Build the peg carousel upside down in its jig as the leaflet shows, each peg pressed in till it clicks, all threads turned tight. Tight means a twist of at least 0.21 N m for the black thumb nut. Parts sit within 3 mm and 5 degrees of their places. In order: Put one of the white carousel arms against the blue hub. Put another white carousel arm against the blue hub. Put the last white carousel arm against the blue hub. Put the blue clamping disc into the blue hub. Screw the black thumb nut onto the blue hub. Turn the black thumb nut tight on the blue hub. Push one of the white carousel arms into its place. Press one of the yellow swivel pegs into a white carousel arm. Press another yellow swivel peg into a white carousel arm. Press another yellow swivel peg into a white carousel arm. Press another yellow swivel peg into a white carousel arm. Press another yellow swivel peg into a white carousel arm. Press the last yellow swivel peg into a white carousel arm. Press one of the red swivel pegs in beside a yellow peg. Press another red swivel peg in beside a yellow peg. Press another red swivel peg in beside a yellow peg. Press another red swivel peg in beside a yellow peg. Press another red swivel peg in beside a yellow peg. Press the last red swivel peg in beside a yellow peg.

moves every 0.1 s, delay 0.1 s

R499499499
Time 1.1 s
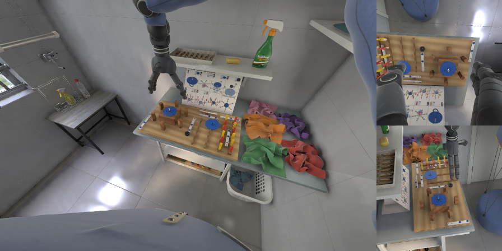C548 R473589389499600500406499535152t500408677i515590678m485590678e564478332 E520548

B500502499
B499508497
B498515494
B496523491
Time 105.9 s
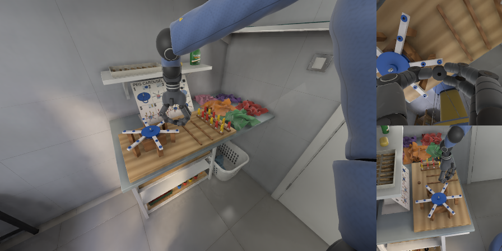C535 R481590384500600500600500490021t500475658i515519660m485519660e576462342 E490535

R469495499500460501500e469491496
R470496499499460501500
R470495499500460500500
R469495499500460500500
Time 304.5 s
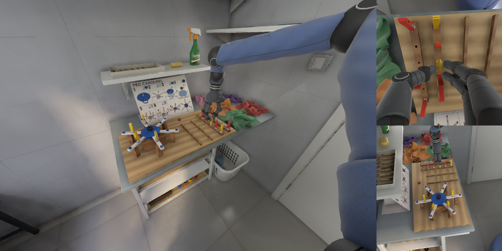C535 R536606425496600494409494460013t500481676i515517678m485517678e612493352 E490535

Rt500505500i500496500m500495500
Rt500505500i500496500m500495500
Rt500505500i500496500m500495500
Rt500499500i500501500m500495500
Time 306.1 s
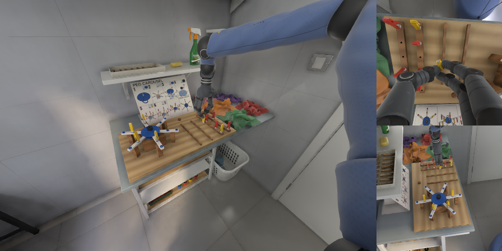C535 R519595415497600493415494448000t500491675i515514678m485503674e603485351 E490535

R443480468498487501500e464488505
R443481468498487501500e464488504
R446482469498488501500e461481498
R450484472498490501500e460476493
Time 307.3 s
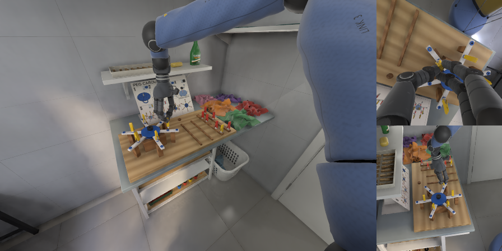C535 R470585388500599487441489420000t500491675i515514678m485503674e568472352 E490535

hold
hold
hold
R499499499499500500500
R498500498
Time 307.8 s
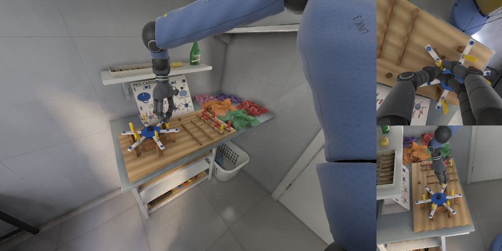C535 R470585388499599487441489420000t500491675i515514678m485503674e568472352 E490535

R498501499499501499500
R498501499499501499500t500514493i500481491
R499502499499500499500
R499502499
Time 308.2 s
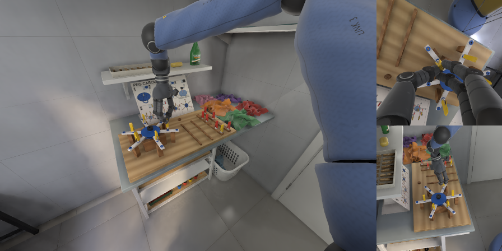C535 R470585388500599485440488421000t500491675i515514678m485503674e567473353 E490535

R499502499
R499503498
R499505498
R499505499
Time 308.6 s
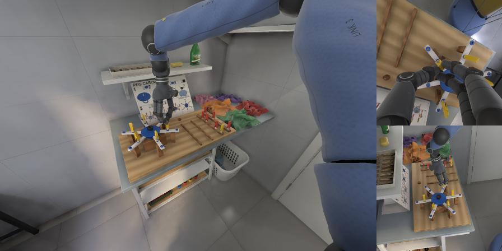C535 R470587388500599485440488421000t500491675i515513678m485502674e567473353 E490535

R499506499
R500507499
R500508499
R500507499t500513494i500480491
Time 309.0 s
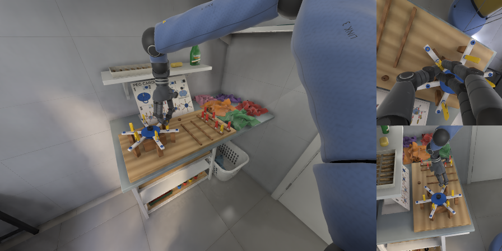C535 R469588388500599485440488421000t500492675i515514678m485503674e566475354 E490535

hold
hold
R499501499t500510496i500484494m500495498
R499499499t500504498i500494498m500498499
Rt500499500i500501500m500501500
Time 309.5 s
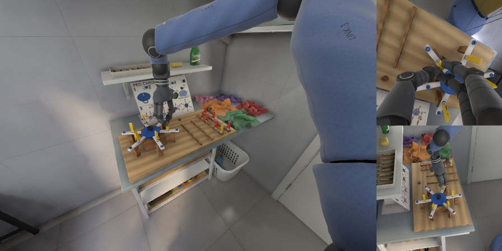C535 R469589388500599485440488421000t500491675i515514678m485503675e566475355 E490535

Rt500498500i500502500m500502500
Rt500497500i500503500m500503500
R499498498t500496500i500504500m500504500
R499493499t500496500m500504500e498496497
R500485499t500497500
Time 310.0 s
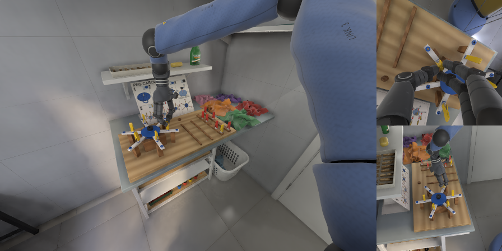C535 R469589388500599485440488421001t500488675i515517678m485505675e567475354 E490535

R504472499500499500500t500497500i500499500m500506501
R511465501500498500500t500497501m500507502
R530476505501494500500t500497501m500507503
R550494508502490500500m500505502e534491488
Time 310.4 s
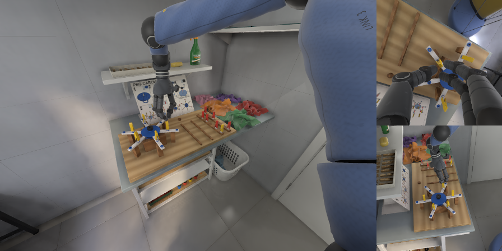C535 R472579388500599485442488420008t500484675i515518678m485511675e568469350 E490535

R562507511502488501500t500498501m500504502e544497489
R562512511502488501500e543501491
R562515511502488500500e542505491
R561515510502488500500e540505490
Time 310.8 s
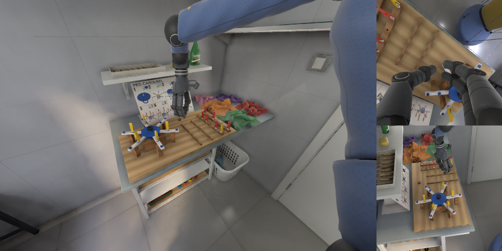C535 R495581393501599488455490411012t500482677i515518678m485517678e585467345 E490535

R560516510502488500500e539506490
R560514510502488500500e537507489
R557514509502489499500e534508490
R553513509502490499500
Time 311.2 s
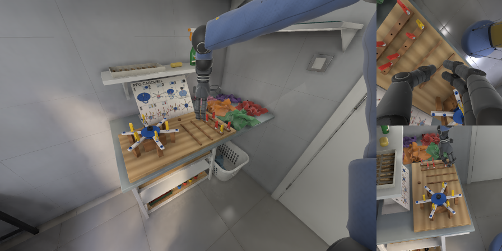C535 R521588398502600491472491404013t500482677i515518678m485517678e603469339 E490535

R544512508502491499500e532519498
R536512506502492499500e530523501
R528512504501494499500e521517501
R520512503501496499500e512510500
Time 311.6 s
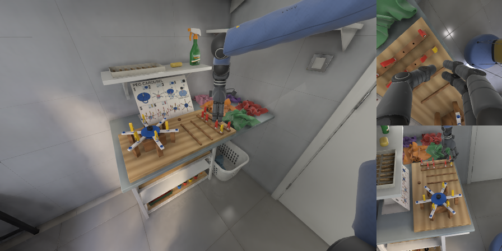C535 R541594401503600493485494401013t500482677i515518678m485517678e617476337 E490535

R511510501
R505507500500499499500
R502503500
hold
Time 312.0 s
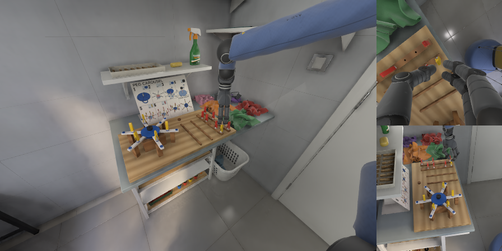C535 R547599403504600494489494401013t500482677i515518678m485517678e621478337 E490535

hold
hold
hold
R499502499500499500500
R499506500500498500500
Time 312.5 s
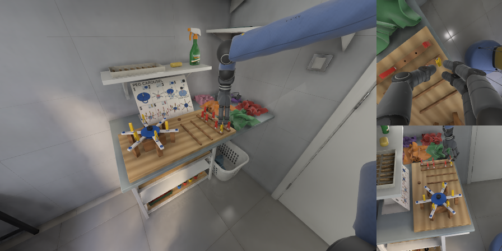C535 R547599403504600494489494401013t500482677i515518678m485517678e621479337 E490535

R499510500
R499510499
R499509499
R500507499
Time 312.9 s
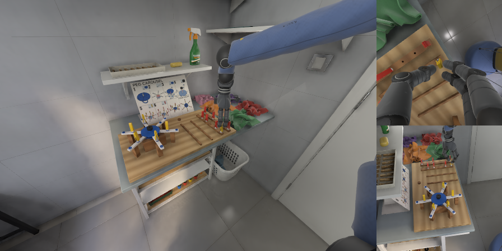C535 R547604403504600493491494401013t500482677i515518678m485517678e621481338 E490535

R500505499501500500500
hold
R499499499
hold
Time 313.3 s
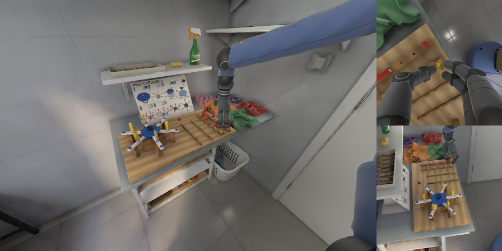C535 R547606403504600494491495401013t500482677i515518678m485517678e621482339 E490535

R499499499
hold
Rt500505500i500496500m500495500
Ri500495500
R499498499t500506500i500495500m500494500
Rt500506500i500495500m500494500
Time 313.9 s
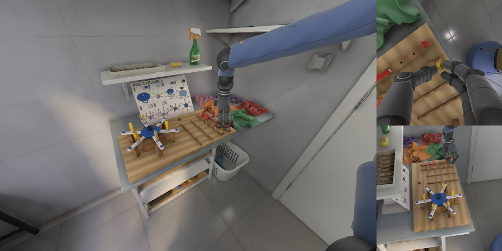C535 R547606403504600494491495401006t500485677i515514678m485513678e621482339 E490535

Rt500501500i500499500m500494500
R499498499t500504498i500496498m500497498
Rt500510495i500491496m500494497
Rt500517491i500486494m500490494
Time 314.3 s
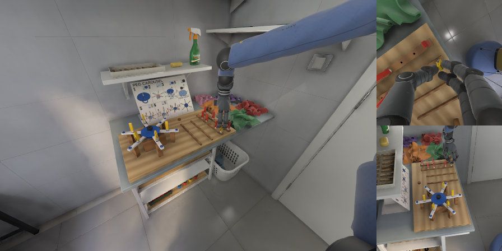C535 R547606403504600494491495401001t500488677i515513678m485508677e621482339 E490535

Rt500518491i500484493m500490495
Ri500483493m500492496
R499497499
R499492499
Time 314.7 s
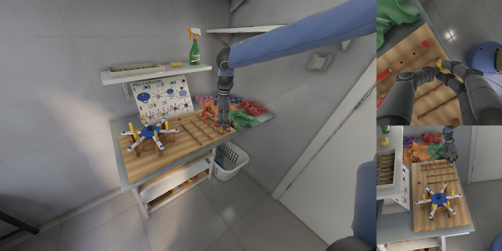C535 R547606403504600494491495401000t500491675i515513678m485502674e621482339 E490535

R497486499
R492477499500499500500t500515493e492488497
R483470499500497499500
R465473499500494499500
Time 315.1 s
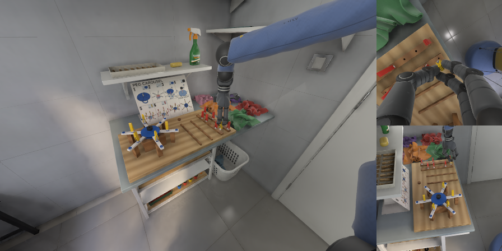C535 R545599403504600494492495400000t500491675i515513678m485502674e620480338 E490535

R449482500499492499500
R440489501499491499500e451490518
R438491501499491499500e448491517
R437491499499490500500e447493516
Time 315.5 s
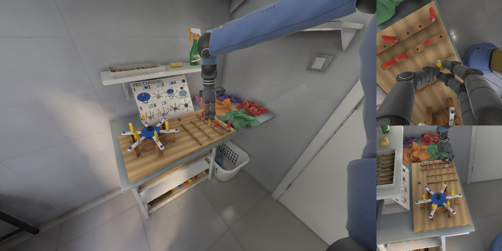C535 R524592404506600494503494400000t500491675i515513678m485502674e604473342 E490535

R438492499499490500500e447495515
R438491500499490500500e446496513
R438492500499491500500e444498511
R439492500499491500500
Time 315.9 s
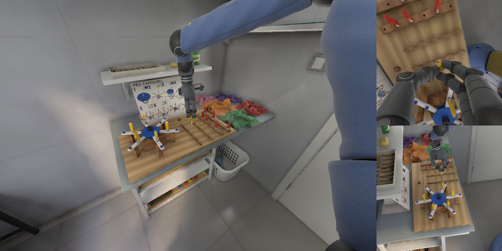C535 R498589404508599493518491402000t500491675i515513678m485502674e580469348 E490535

R440492499500491500500i500482492
R444492499500491500500
R449493499499492500500
R456495500499493500500e455502500
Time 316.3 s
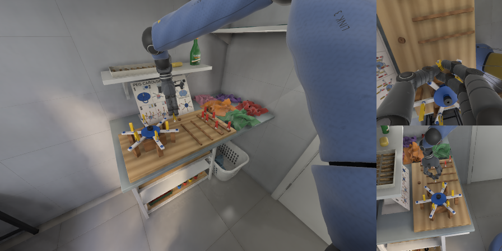C535 R474586404510599493530490405000t500491675i515513678m485502674e557468350 E490535

R462496500500494500500
R470496499500495500500
R476497499500496500500
R484499499
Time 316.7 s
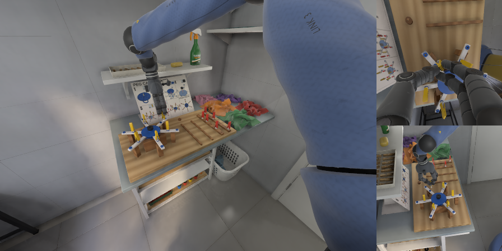C535 R460585405511599492538489408000t500491675i515513678m485502674e541468349 E490535

R490500499500499500500
hold
R498499499
hold
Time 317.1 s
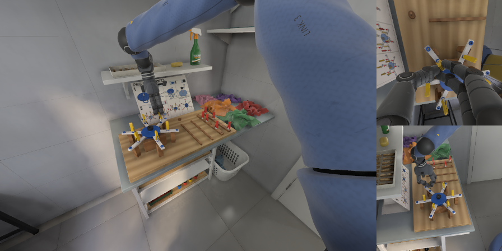C535 R456585405511599492539488409000t500491675i515513678m485502674e535469349 E490535

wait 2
R499500499
R498501499501501500500
R498502499501502500500
R499502498
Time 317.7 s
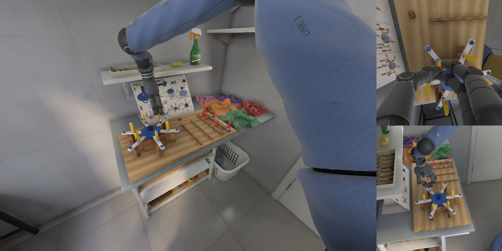C535 R456585405511599493539489408000t500491675i515513678m485502674e536470349 E490535

R500503499
R499504499501500500500
R499504499t500514493i500481491
R499505498
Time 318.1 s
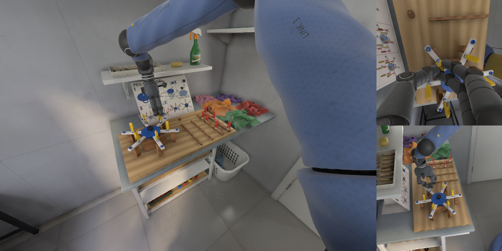C535 R456587405511599494538490408000t500491675i515513678m485502674e536470350 E490535

R499506499
R499507499
R500508499
R500508498
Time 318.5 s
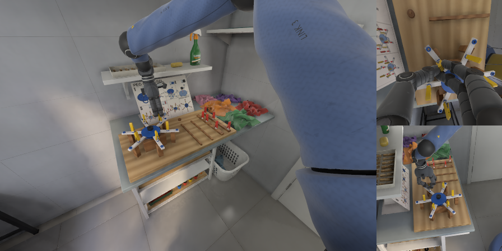C535 R456589405511599494538490408000t500491675i515513677m485502674e536471351 E490535

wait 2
Rt500513495
Rt500510496i500484494m500495498
R499501499t500504498i500494498m500498499
R499500499t500499500i500501500m500501500
